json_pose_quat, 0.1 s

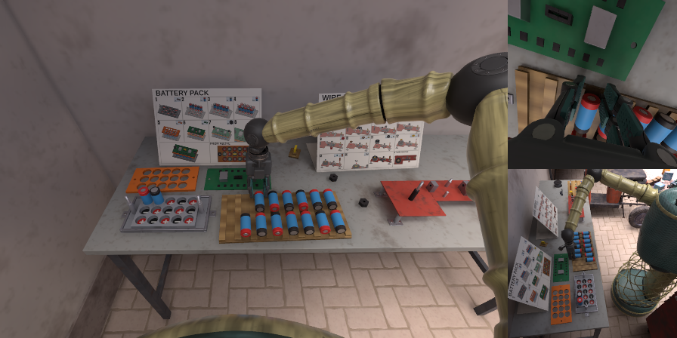R 685 122 37, -5 -2 -100, 26 -97 1, 36. Base. Camera 132 17 667, 71 16 -69, 21 -98 0
{"arm": {"position": [0.685, 0.122, 0.037], "rotation": [0.007, 0.991, 0.129, -0.027], "gripper": 0.036}, "base": [0.000, 0.000, 0.000]}

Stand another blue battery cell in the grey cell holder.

{"arm": {"position": [0.685, 0.122, 0.036], "rotation": [0.007, 0.991, 0.129, -0.026]}}
